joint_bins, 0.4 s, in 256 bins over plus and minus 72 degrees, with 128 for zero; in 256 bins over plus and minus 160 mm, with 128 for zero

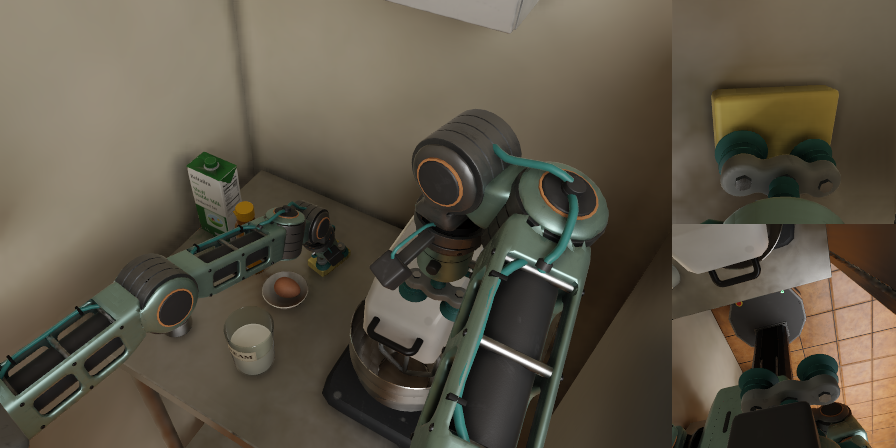R joints 159 9 13 66 -68 -104 77, 491 -197 479, 0 0 -100, 0 -100 0, 40. L joints 99 -9 9 31 10 -43 -114, 816 120 27, 41 -7 -91, 83 -40 40, 0. Torso joints 677. Camera 128 -287 967, 60 35 -72, 52 -86 1

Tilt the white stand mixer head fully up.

128 128 128 128 128 128 128 255 128 125 128 128 130 114 131 0 128
